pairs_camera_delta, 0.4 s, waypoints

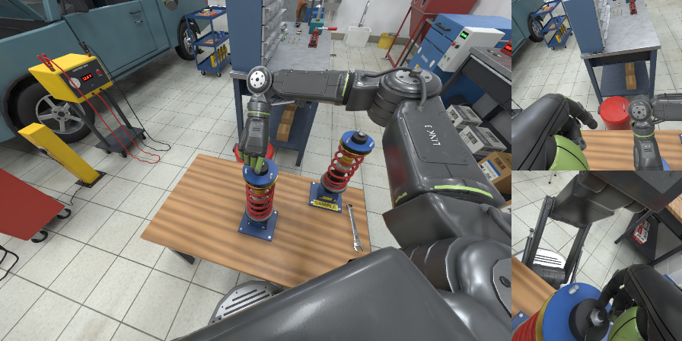R 11 -14 525, 0 64 77, -19 75 -63, 14, tips 17 26 106, 18 67 108, 6 43 74, -10 40 66, -21 39 59. L -97 -213 204, 37 56 74, 14 76 -64, 44, tips 15 -6 124, 15 -87 126, 6 -43 74, -10 -40 66, -22 -39 60. Base. Camera 1423, 0 -64 -77

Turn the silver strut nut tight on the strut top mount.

R: position x=-1 y=+1 z=-1 rotation rx=+0.2 ry=-18.0 rz=-21.9 grip=-1 thumb thumb_x=+0 thumb_y=+1 thumb_z=-1 index index_x=+0 index_y=-1 index_z=+1 middle middle_x=+0 middle_y=+0 middle_z=+0 ring ring_x=+0 ring_y=+0 ring_z=+0 little little_x=+0 little_y=+0 little_z=+0 | L: position x=-1 y=+1 z=-1 rotation rx=+0.1 ry=+0.0 rz=+0.0 grip=+1 thumb thumb_x=-1 thumb_y=+0 thumb_z=+0 index index_x=+0 index_y=+0 index_z=+0 middle middle_x=+0 middle_y=+0 middle_z=+0 ring ring_x=+0 ring_y=+0 ring_z=-1 little little_x=+0 little_y=+0 little_z=+0 | base forward=+0 left=+0 turn_left=+0.0
